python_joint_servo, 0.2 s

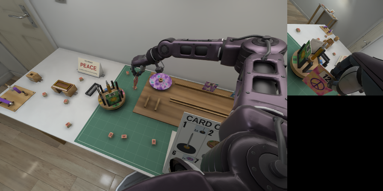R joints 88 62 -103 97 106 -31 -28, 534 -200 986, 12 11 -99, 63 76 17, 0, tips 13 34 104, 20 44 105, 5 43 105, -9 35 48, -18 34 44. Torso joints 716. Base. Head -26 54. Camera 117 -35 1427, 53 -26 -81, -44 -90 0
arm.servo_j([1.538, 1.086, -1.805, 1.697, 1.852, -0.538, -0.481])
arm.gripper.move(0.000)
arm.move_thumb(0.013, 0.034, 0.104)
arm.move_index(0.020, 0.044, 0.105)
arm.move_middle(0.005, 0.043, 0.105)
arm.move_ring(-0.009, 0.035, 0.048)
arm.move_little(-0.018, 0.034, 0.044)
torso.move(0.716)
base.move(0.000, 0.000, 0.000)
head.move(-0.451, 0.940)

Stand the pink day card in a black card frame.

arm.servo_j([1.489, 0.974, -1.699, 1.549, 2.040, -0.702, -0.775])
arm.move_thumb(0.012, 0.040, 0.102)
arm.move_index(0.019, 0.042, 0.104)
arm.move_middle(0.005, 0.039, 0.103)
arm.move_ring(-0.009, 0.036, 0.048)
arm.move_little(-0.017, 0.034, 0.045)
head.move(-0.449, 0.939)
